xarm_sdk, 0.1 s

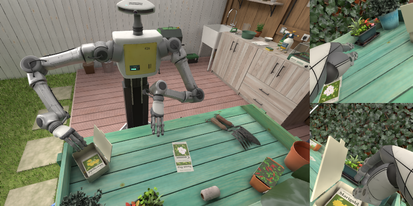R 548 -405 115, 50 51 -70, 60 39 70, 14, tips 16 35 134, 25 66 135, 6 65 135, -12 66 131. L 501 -32 99, 19 -26 -95, -96 14 -24, 38, tips 30 -105 101, 28 -152 109, 5 -165 111, -19 -156 106. Camera 1076 -227 781, -72 26 -64, 30 95 4
right.set_servo_cartesian([547.9, -405.2, 115.0, 135.1, -6.2, 129.3])
right.set_gripper_position(117)
right.move_thumb(16.0, 35.2, 134.2)
right.move_index(25.2, 65.8, 135.4)
right.move_middle(6.0, 65.5, 134.9)
right.move_ring(-11.5, 65.8, 130.9)
left.set_servo_cartesian([501.2, -31.8, 99.2, -166.0, -13.1, -101.4])
left.set_gripper_position(309)
left.move_thumb(30.5, -104.7, 101.0)
left.move_index(28.5, -151.9, 108.7)
left.move_middle(4.6, -165.4, 110.5)
left.move_ring(-19.1, -156.1, 105.8)

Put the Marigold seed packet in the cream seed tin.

right.set_servo_cartesian([526.3, -416.1, 144.2, 132.4, -5.6, 129.5])
right.set_gripper_position(234)
right.move_thumb(15.0, 27.2, 134.2)
right.move_index(25.3, 73.8, 135.4)
right.move_middle(6.0, 74.5, 134.9)
right.move_ring(-11.5, 74.9, 130.9)
left.set_servo_cartesian([501.3, -31.8, 99.1, -166.0, -13.1, -101.4])
left.set_gripper_position(306)
left.move_thumb(30.3, -104.2, 101.5)
left.move_index(28.7, -154.2, 104.8)
left.move_middle(4.8, -164.8, 111.1)
left.move_ring(-19.1, -155.8, 106.1)
